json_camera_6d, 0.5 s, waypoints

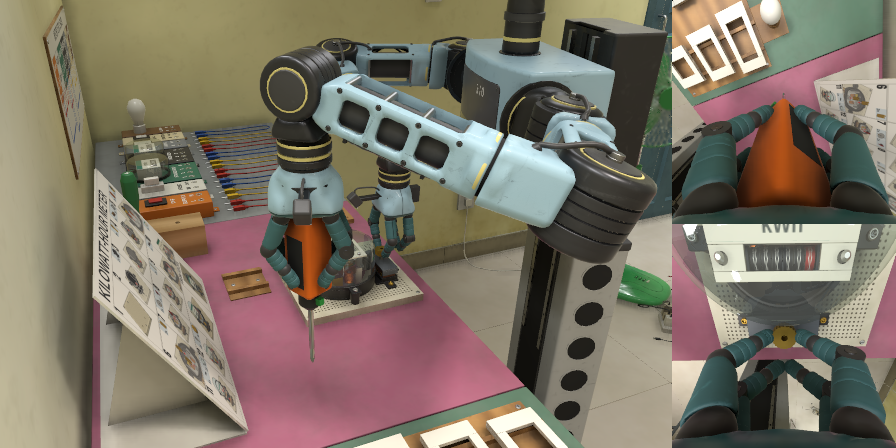R 107 44 1119, -1 89 45, -35 -42 84, 19, tips 19 -17 131, 19 18 131, -19 8 127, -19 -6 127. L -32 54 678, 1 90 45, -100 1 1, 19, tips 19 17 130, 19 -18 130, -19 -17 130, -19 17 130. Base. Camera 612, -1 -89 -45
{"right": {"position": [0.107, 0.044, 1.119], "rotation": [-0.937, 0.151, -0.313, -0.348, -0.422, 0.837], "gripper": 0.019, "thumb": [0.019, -0.017, 0.131], "index": [0.019, 0.018, 0.131], "middle": [-0.019, 0.008, 0.127], "ring": [-0.019, -0.006, 0.127]}, "left": {"position": [-0.032, 0.054, 0.678], "rotation": [-0.002, 0.446, -0.895, -1.000, 0.009, 0.007], "gripper": 0.019, "thumb": [0.019, 0.017, 0.130], "index": [0.019, -0.018, 0.130], "middle": [-0.019, -0.017, 0.130], "ring": [-0.019, 0.017, 0.130]}, "base": [0.000, 0.000, 0.000]}

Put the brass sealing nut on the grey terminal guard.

{"right": {"position": [0.107, 0.048, 1.120], "rotation": [-0.938, 0.150, -0.314, -0.348, -0.422, 0.837], "gripper": 0.004, "thumb": [0.019, -0.008, 0.128], "index": [0.019, 0.005, 0.126], "middle": [-0.019, 0.005, 0.126], "ring": [-0.019, -0.004, 0.126]}, "left": {"position": [-0.032, 0.053, 0.678], "rotation": [-0.002, 0.445, -0.895, -1.000, 0.009, 0.007], "gripper": 0.005, "thumb": [0.017, -0.010, 0.116], "index": [0.022, 0.025, 0.097], "middle": [-0.016, 0.025, 0.099], "ring": [-0.016, -0.026, 0.098]}, "base": [0.000, 0.000, 0.000]}
